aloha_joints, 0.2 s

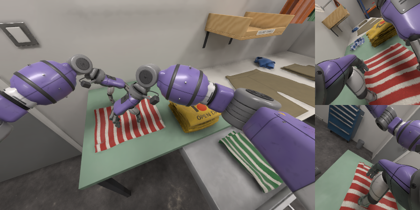R joints 103 14 -76 89 93 -68 -34, 449 122 887, 0 0 -100, -24 97 0, 68, tips 15 5 124, 21 88 126, 4 89 125, -13 89 122. L joints 99 47 -64 80 95 -66 -37, 599 188 886, 0 0 -100, -47 88 0, 69, tips 15 -5 124, 21 -88 125, 4 -88 125, -12 -89 122. Torso joints 369. Base. Head 0 45. Camera 186 0 1251, 71 0 -71, 0 -100 0
[1.724, 0.812, -1.114, 1.391, 1.651, -1.153, -0.640, 0.71, 0.015, -0.005, 0.124, 0.021, -0.088, 0.125, 0.004, -0.088, 0.125, -0.012, -0.089, 0.122, 1.804, 0.236, -1.326, 1.557, 1.618, -1.188, -0.597, 0.71, 0.015, 0.005, 0.124, 0.021, 0.088, 0.126, 0.004, 0.089, 0.125, -0.013, 0.089, 0.122, 0.369, 0.000, 0.000, 0.000, -0.001, 0.784]

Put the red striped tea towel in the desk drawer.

[1.724, 0.806, -1.114, 1.382, 1.652, -1.154, -0.650, 0.72, 0.015, -0.005, 0.124, 0.021, -0.088, 0.125, 0.004, -0.089, 0.125, -0.012, -0.089, 0.122, 1.802, 0.234, -1.327, 1.553, 1.616, -1.186, -0.599, 0.72, 0.015, 0.005, 0.124, 0.021, 0.088, 0.126, 0.004, 0.089, 0.125, -0.013, 0.089, 0.122, 0.369, 0.000, 0.000, 0.000, -0.002, 0.783]
